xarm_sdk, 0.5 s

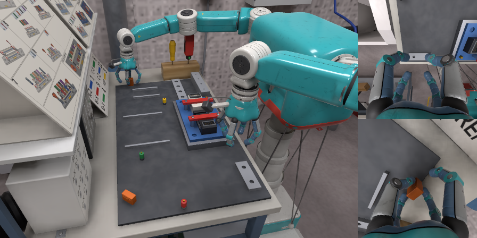R 631 -369 34, 5 -1 -100, -20 -98 0, 21, tips 0 -15 124, 39 0 123, 0 20 125, -39 0 123. L 370 309 200, 0 0 -100, 71 -71 0, 45, tips 0 29 123, 29 0 123, 0 -29 123, -29 0 123. Base. Camera 625 780 636, -17 -79 -60, -98 21 1
right.set_servo_cartesian([631.4, -368.6, 34.2, -179.8, -2.8, -11.3])
right.set_gripper_position(143)
right.move_thumb(0.0, -15.0, 124.4)
right.move_index(39.2, 0.0, 123.5)
right.move_middle(0.0, 19.6, 125.0)
right.move_ring(-39.3, 0.0, 123.3)
left.set_servo_cartesian([370.0, 309.5, 199.6, 179.9, 0.3, 44.9])
left.set_gripper_position(300)
left.move_thumb(0.0, 28.9, 123.4)
left.move_index(29.0, 0.0, 123.1)
left.move_middle(0.0, -29.0, 123.1)
left.move_ring(-28.8, 0.0, 123.2)
base.move(0.0, 0.0, 0.0)

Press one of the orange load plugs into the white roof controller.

right.set_servo_cartesian([631.4, -368.7, 34.3, -179.8, -2.9, -11.3])
right.set_gripper_position(3)
right.move_thumb(0.0, -7.6, 122.0)
right.move_index(39.4, 0.0, 123.5)
right.move_middle(0.0, 10.3, 123.5)
right.move_ring(-39.5, 0.0, 123.2)
left.move_thumb(0.0, 29.7, 123.0)
left.move_index(29.1, 0.0, 122.9)
left.move_middle(0.0, -29.0, 123.9)
left.move_ring(-29.1, 0.0, 123.0)
base.move(0.1, 0.0, 0.0)
